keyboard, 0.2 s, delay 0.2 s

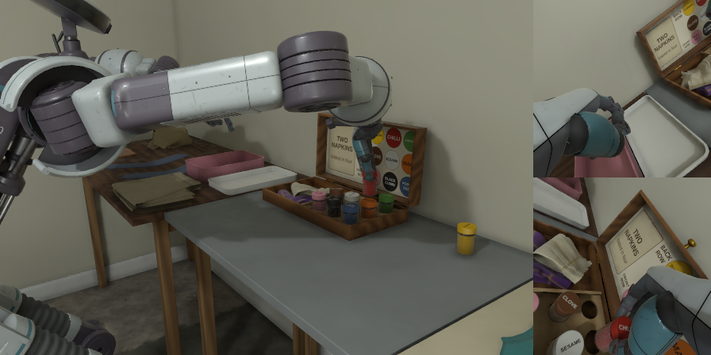R 280 366 1274, 19 98 0, 12 -2 99, 34, tips 21 31 153, 30 85 154, 5 85 154. L -216 290 1608, 7 100 3, -89 8 -44, 0, tips 44 -96 117, 41 -136 150, 8 -50 80. Base. Camera 497, -1 28 96, 100 4 0

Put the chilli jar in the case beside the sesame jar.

R> f7 x15
